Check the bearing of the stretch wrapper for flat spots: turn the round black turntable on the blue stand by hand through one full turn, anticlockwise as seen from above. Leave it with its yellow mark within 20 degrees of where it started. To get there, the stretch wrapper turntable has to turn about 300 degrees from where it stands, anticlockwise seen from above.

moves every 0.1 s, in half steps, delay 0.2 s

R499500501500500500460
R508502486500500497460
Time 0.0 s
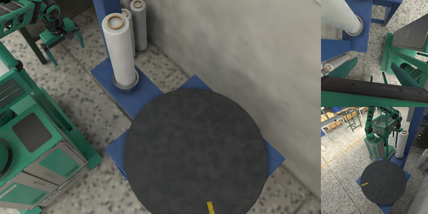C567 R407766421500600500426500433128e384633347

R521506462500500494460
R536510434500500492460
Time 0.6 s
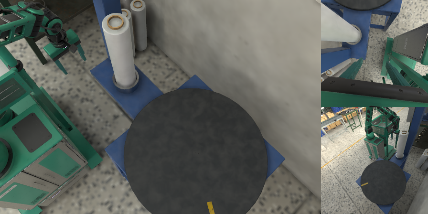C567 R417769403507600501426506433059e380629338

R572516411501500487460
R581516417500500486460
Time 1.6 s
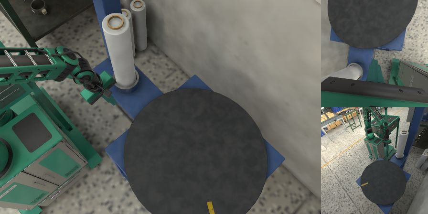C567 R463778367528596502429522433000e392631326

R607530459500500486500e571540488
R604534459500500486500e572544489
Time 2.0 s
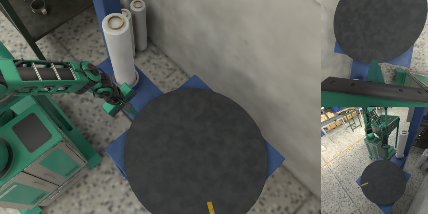C567 R485784358536593503431528433000e404638325

R600546463501500487500
R597552466501500487500
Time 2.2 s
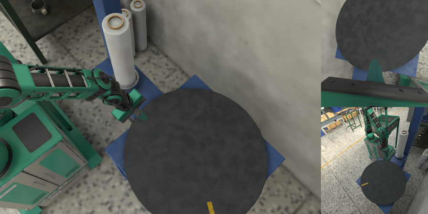C567 R496788354540591503433532433000e411642324

R593562470501500484500
R577566472501500487500
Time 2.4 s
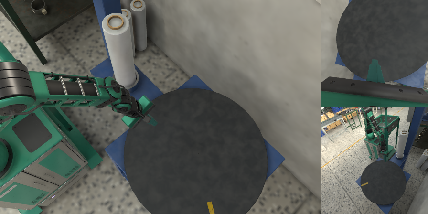C567 R507794350544590503434535434000e418648323

R562570479501500487500
R539562488501500490500
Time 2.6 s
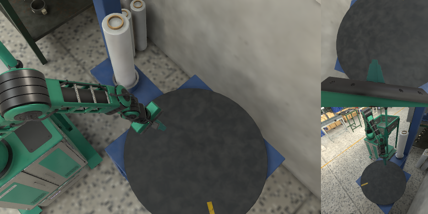C567 R515801347548588504435538434000e425655323

R520558497500500492500
R507544501500500494500
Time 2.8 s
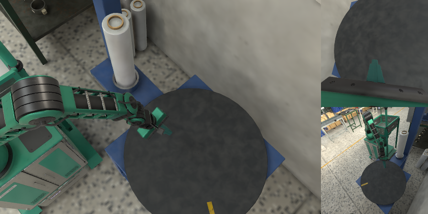C567 R521809345551586504437541434000e430661322

R501536504
R500524503
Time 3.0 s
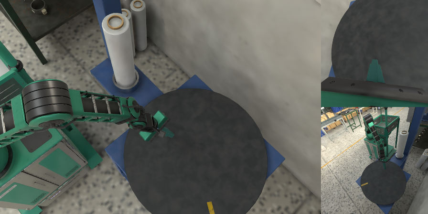C567 R521814345552585504438541434000e433665323

R497520503
R499514501
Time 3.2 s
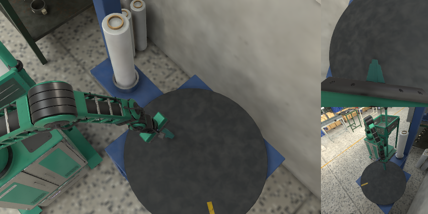C567 R521816345552585504438542434000e434667323

R499514501
R499516501
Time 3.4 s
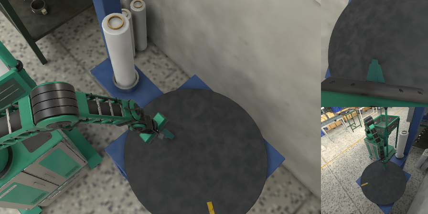C567 R521816345553585504438542434000e435667323

hold
hold
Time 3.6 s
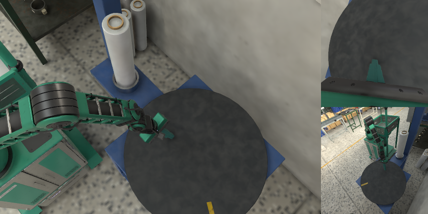C567 R521816345553585504438542434000e435667323

R494514494
R488512486
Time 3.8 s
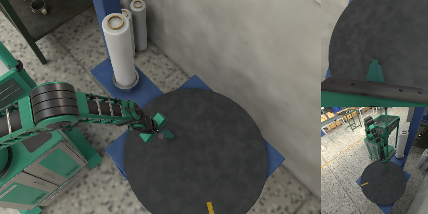C567 R521816345553585504438542434000e435667323

R480512469
R471512452499500501500
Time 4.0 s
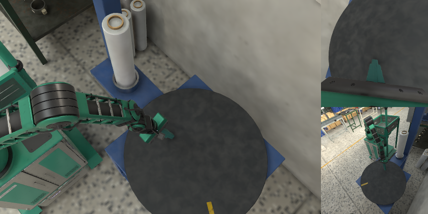C567 R521816345554584505438543434000e435667323

R468512430
R470512413
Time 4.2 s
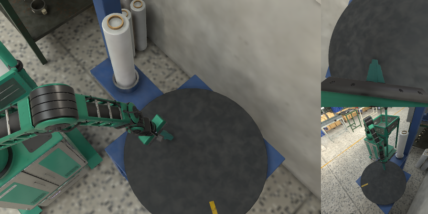C567 R519816341554584506439544434000e434666320

R481512396e509510439
R495512384
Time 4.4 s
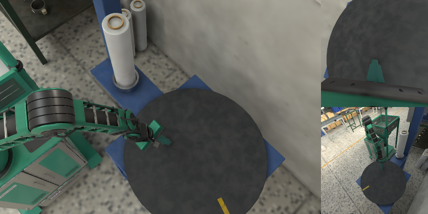C567 R517816333554584506439544434000e433664315

R515512381
R532512384
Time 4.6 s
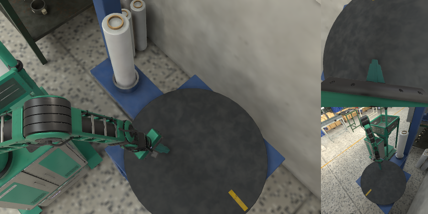C567 R516816323554584506439544434000e433663309

R552512395
R568512407
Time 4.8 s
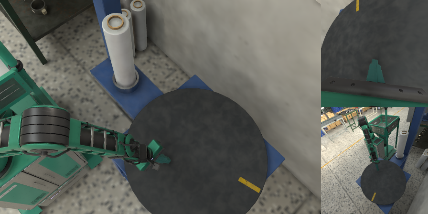C567 R519816311553584505439543434000e433664303

R582512424
R592512439
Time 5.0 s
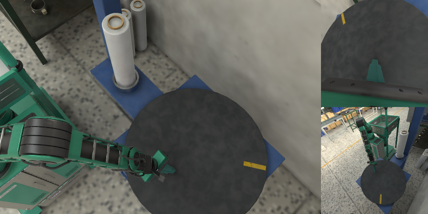C567 R526816301553585505438542434000e435666297

R601512459
R607512476
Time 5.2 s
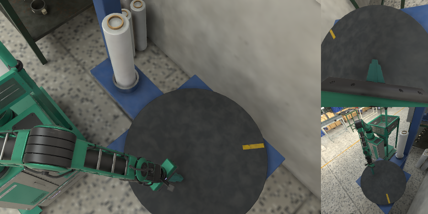C567 R535816294553585504438542434000e437671294

R612512497
R612512517
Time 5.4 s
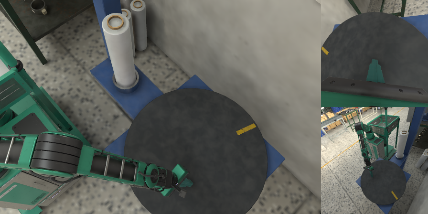C567 R549816290553585504438542434000e440677292

R605512538
R598512557
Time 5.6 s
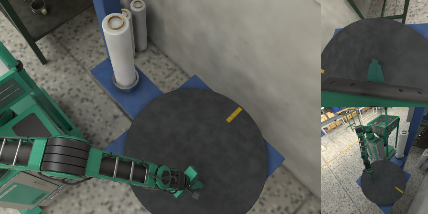C567 R558816291553585504438542434000e444684293

R589512575
R578512589
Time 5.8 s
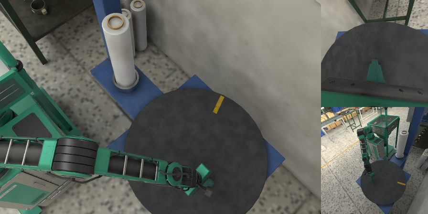C567 R569816295553585503438542434000e448692296

R562512602
R548512611
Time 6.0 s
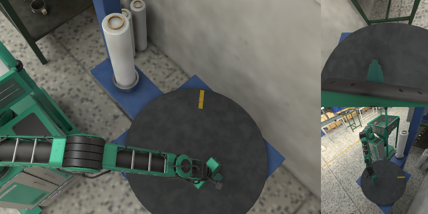C567 R578816302553584504438542434000e451700301

R529512620
R509512623
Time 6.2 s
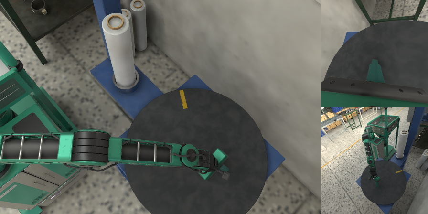C567 R584816313553584504438542434000e453707308

R489512623
R471512619
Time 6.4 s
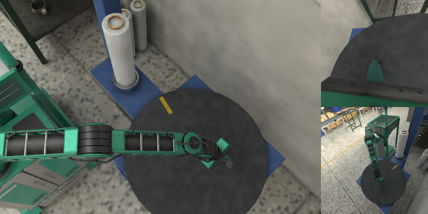C567 R586816327554584504438542434000e454711315

R454512611
R438512601e491482547
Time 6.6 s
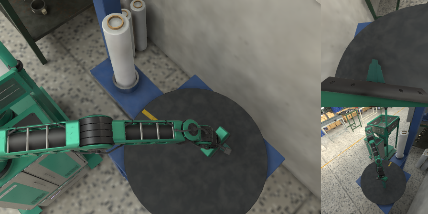C567 R584816336554584504439543434000e453710321

R422512589e486466540
R411512578e483458531
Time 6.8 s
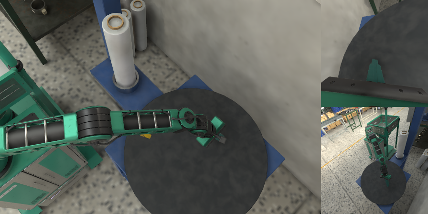C567 R578816346554584504439543434000e451705327

R405512561
R409512545
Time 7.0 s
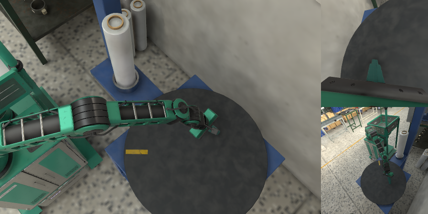C567 R570816354554584504439543434000e449698331

R424512529
R441512518
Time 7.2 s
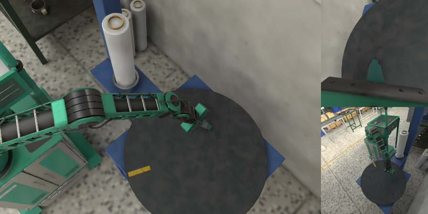C567 R561816358554584504439543434000e446691333

R461512512
R475512509
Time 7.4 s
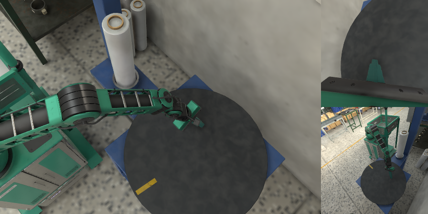C567 R553816360554584504438542434000e444687333

hold
hold
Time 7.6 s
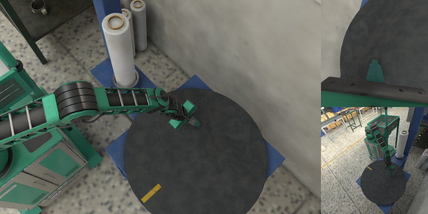C567 R552816360554584504438542434000e443685333

hold
R496490507
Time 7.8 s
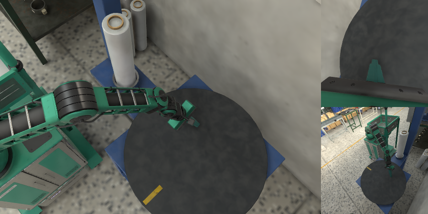C567 R552816360554584504438542434000e443685333

R493468507501500501540
R487434504501500501540
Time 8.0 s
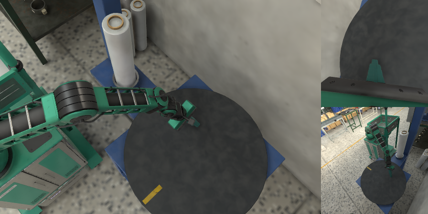C567 R551815360553585504438542434000e443685333

R480414500500500500540
R473394499500500500540
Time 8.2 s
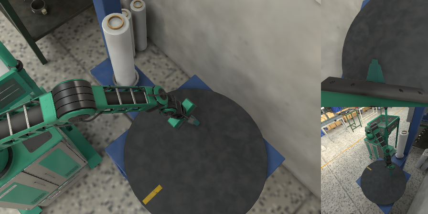C567 R550811361553585504438542434000e441681333

R470392499500500500540
R472398498499500501540
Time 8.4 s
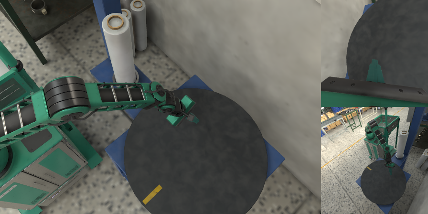C567 R548801360553584504438543434018e437673332

R476418502499500501540
R484450502500500503540
